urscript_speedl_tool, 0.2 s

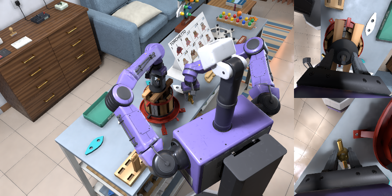R 143 1154 1055, 0 100 0, -97 0 -23, 33. L -36 955 985, 0 100 0, -80 0 60, 55. Base. Camera 1206, -7 73 68, 100 10 0

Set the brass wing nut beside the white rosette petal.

speedl(in_tool([0.002, 0.001, 0.099, 0.00, 0.00, 0.00]), a=5) # right
rq_move(255) # right
speedl(in_tool([0.000, 0.000, 0.000, 0.00, 0.00, 0.00]), a=5) # left
rq_move(106) # left
set_base([0.000, 0.000, 0.00])
